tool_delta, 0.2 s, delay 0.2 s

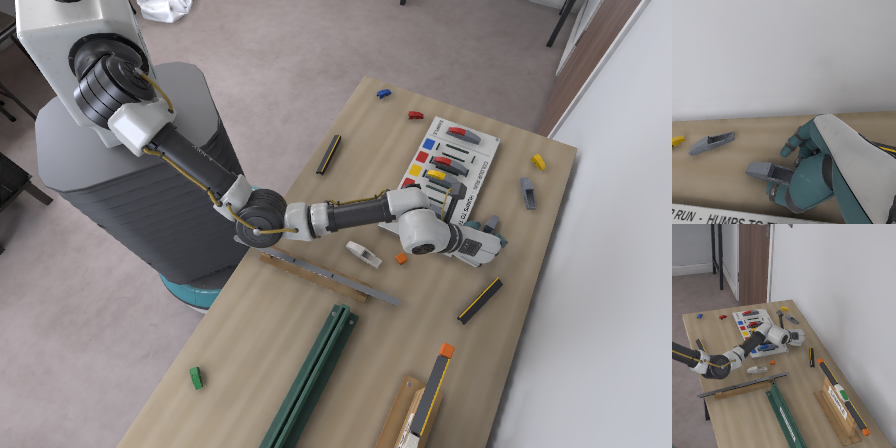R 311 793 377, 44 68 58, 80 0 -60, 21, tips 15 21 125, 15 72 125, 7 43 74, -10 41 66, -21 39 59. Base. Camera 825, -3 89 45, 100 4 0

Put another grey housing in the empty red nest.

R499500522500500500501t500500500i500500500m500500500r500500499l500500500 B500500500
